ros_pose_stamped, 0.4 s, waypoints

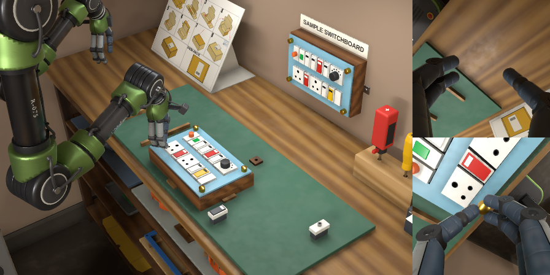R 404 -77 111, 0 -1 -100, -74 -68 1, 4, tips 0 -11 145, 12 11 147, -12 10 146. L 461 386 166, 0 0 -100, 73 69 0, 56, tips 0 37 146, 12 -36 146, -12 -36 147. Base. Camera -131 -1194 1006, 42 69 -59, 83 -55 -6
right_pose: {position: {x: 0.4043, y: -0.0770, z: 0.1106}, orientation: {x: 0.916, y: -0.402, z: 0.000, w: 0.004}}
right_gripper: {position: 0.0043}
right_thumb: {thumb_x: 0.0000, thumb_y: -0.0108, thumb_z: 0.1446}
right_index: {index_x: 0.0115, index_y: 0.0115, index_z: 0.1467}
right_middle: {middle_x: -0.0115, middle_y: 0.0096, middle_z: 0.1461}
left_pose: {position: {x: 0.4613, y: 0.3856, z: 0.1659}, orientation: {x: -0.396, y: -0.918, z: 0.001, w: 0.001}}
left_gripper: {position: 0.0559}
left_thumb: {thumb_x: 0.0000, thumb_y: 0.0372, thumb_z: 0.1457}
left_index: {index_x: 0.0115, index_y: -0.0357, index_z: 0.1463}
left_middle: {middle_x: -0.0115, middle_y: -0.0359, middle_z: 0.1465}
base: {forward: 0.0000, left: 0.0000, turn_left: 0.000}

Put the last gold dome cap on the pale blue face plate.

right_pose: {position: {x: 0.4076, y: -0.0291, z: 0.0996}, orientation: {x: 0.923, y: -0.386, z: -0.002, w: 0.001}}
right_gripper: {position: 0.0000}
right_thumb: {thumb_x: 0.0000, thumb_y: 0.0004, thumb_z: 0.1398}
right_index: {index_x: 0.0115, index_y: 0.0016, index_z: 0.1425}
right_middle: {middle_x: -0.0115, middle_y: 0.0022, middle_z: 0.1430}
left_pose: {position: {x: 0.4613, y: 0.3859, z: 0.1657}, orientation: {x: -0.396, y: -0.918, z: 0.001, w: 0.001}}
left_gripper: {position: 0.0563}
left_thumb: {thumb_x: 0.0000, thumb_y: 0.0369, thumb_z: 0.1458}
left_index: {index_x: 0.0115, index_y: -0.0361, index_z: 0.1464}
left_middle: {middle_x: -0.0115, middle_y: -0.0362, middle_z: 0.1466}
base: {forward: 0.0000, left: 0.0001, turn_left: 0.000}
